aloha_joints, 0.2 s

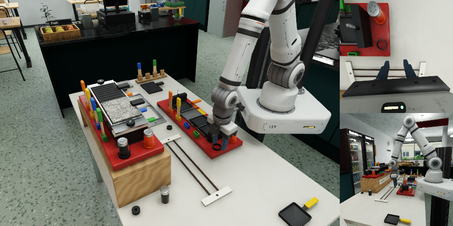R joints 54 27 135 -1 22 1, 262 -282 118, -5 6 -100, 81 58 -1, 39. Torso joints 611. Base. Camera 937 -472 719, -83 -1 -56, -1 100 0
[0.945, 0.466, 2.363, -0.016, 0.389, 0.017, 0.35, 0.611, 0.000, 0.000, 0.000]

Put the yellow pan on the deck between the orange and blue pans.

[0.783, 0.498, 2.335, 0.036, 0.403, 0.147, 0.35, 0.611, 0.000, 0.000, 0.000]
